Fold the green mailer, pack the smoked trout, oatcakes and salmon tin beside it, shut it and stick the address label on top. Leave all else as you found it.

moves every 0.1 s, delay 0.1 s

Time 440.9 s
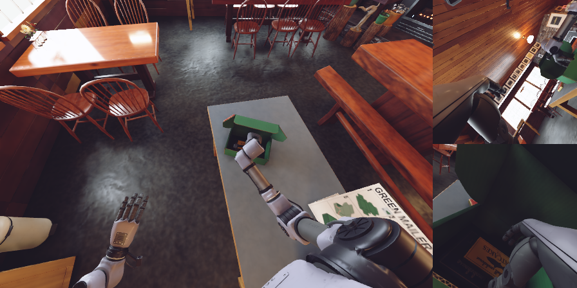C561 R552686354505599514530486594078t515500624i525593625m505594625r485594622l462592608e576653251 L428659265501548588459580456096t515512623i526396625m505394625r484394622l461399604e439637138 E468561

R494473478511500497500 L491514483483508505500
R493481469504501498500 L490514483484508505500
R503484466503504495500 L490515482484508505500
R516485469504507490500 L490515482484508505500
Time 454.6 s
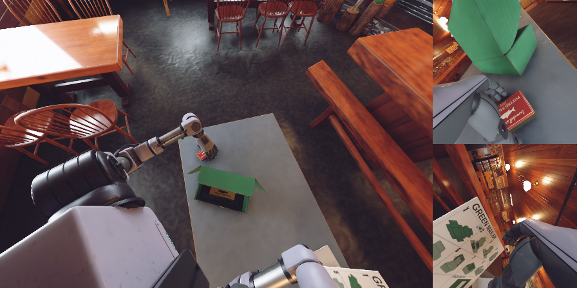C566 R602631177532567433590456498078t515500624i525593625m505594625r485594622l462592608e507653176 L488699324502600498433503575082t515502625i525405626m505405625r485405622l462407607e414640293 E551566

Lt500497500i500504500m500505500r500505500
Lt500497500i500504500m500505500r500505500l501503501
Li500504500m500505500r500505500l501504500
Lt500497500i500504500m500505500r500505500l501504500
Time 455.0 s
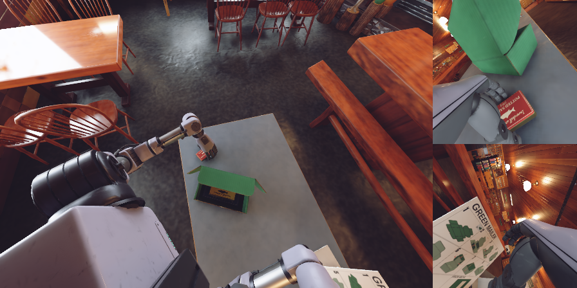C566 R602631177532567433590456498078t515500624i525593625m505594625r485594622l462592608e507653176 L488699324501600498433502575072t515498625i524411626m505412625r485411622l463412610e414640293 E551566

Lt500497500i500504500m500505500r500505500l501503500
Li500504500m500505500r500505500l500499499
Lt500497500i500504500m500505500r500505500l499498498
Li500504500m500505500r500505500
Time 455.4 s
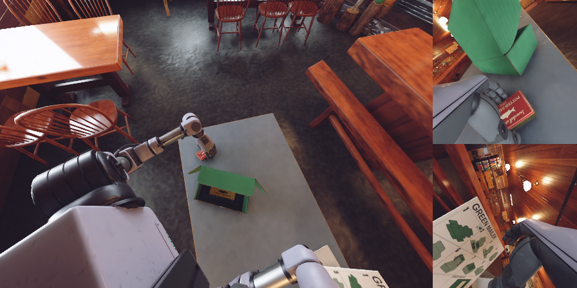C566 R602631177532567433590456498078t515500624i525593625m505594625r485594622l462592608e507653176 L488699324501600498433502575063t515495625i524415626m505418625r486417622l465420611e414640293 E551566

Lt500497500i500504500m500505500r500505500
Lt500497500i500505500m500505500r500505500l500501499
Lt500497500i500505500m500505500r500505500l501505500
Lt500501500i500505500m500500499r500501500
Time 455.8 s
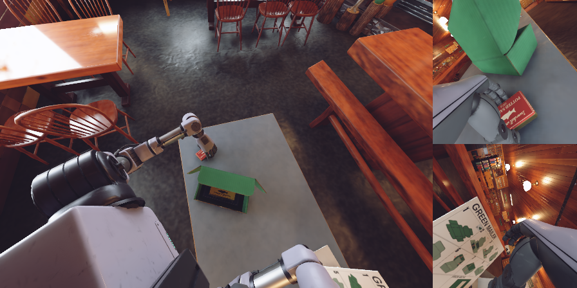C566 R602631177532567433590456498078t515500624i525593625m505594625r485594622l462592608e507653176 L488699324501600498433502575056t515493625i523421626m505422626r487423622l465418609e414640293 E551566

Li499505500m500499500r500499500l501505500
Li500501500m500501500r500501500l501505500
Lt500483499i499507499m500506499r500502499l501506500
Lt502466495i499515497m500510498r500504499
Lt503455489i498522494m500512496r500506499
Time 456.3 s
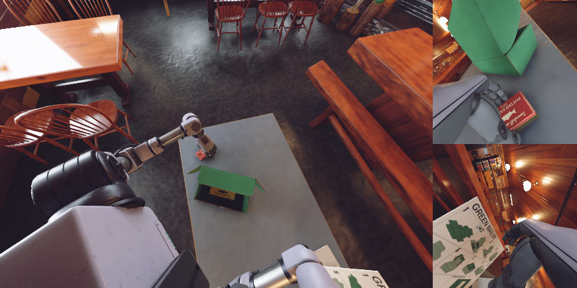C566 R602631177532567433590456498078t515500624i525593625m505594625r485594622l462592608e507653176 L488699324501600498433502575055t515494625i523424626m505424625r487424622l466426609e414640293 E551566

Lm500512496
L500495500t503456488i498525493m500516496l501503500
L500490500
L500483500
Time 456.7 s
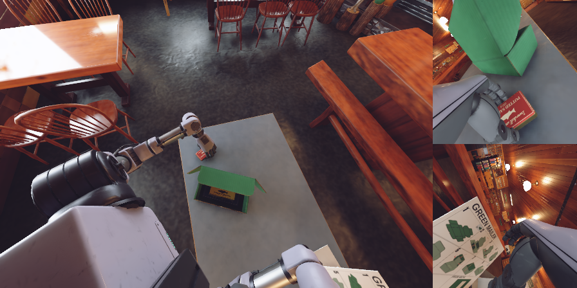C566 R602631177532567433590456498078t515500624i525593625m505594625r485594622l462592608e507653176 L488698324501600498433502575052t515491625i523424625m505424625r487424622l467429609e414640293 E551566

L500480500500498500500t504456488r500507499
L499483503500492499500
L497488505500486499500
L496491505500483499500
